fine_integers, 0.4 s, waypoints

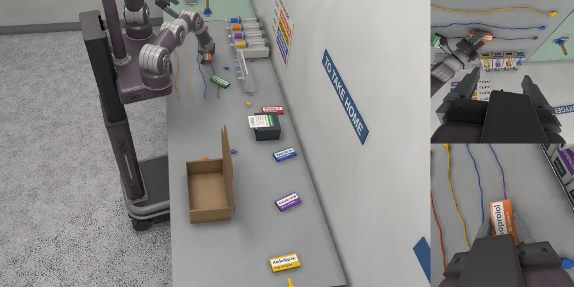R 440 314 888, 22 61 -76, 94 -35 0, 48. L 300 408 1135, 68 1 -73, 23 94 23, 94. Base. Camera -116 -1465 2186, 21 63 -75, 95 -32 0
43968,31369,88837,-21560,-15047,-7912,4775,30026,40812,113489,3956,23667,1712,9400,0,0,0

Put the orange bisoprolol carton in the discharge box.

44354,24701,93079,-22020,-14358,-7672,4544,29991,40777,113509,3959,23657,1728,9400,-11,-5,0
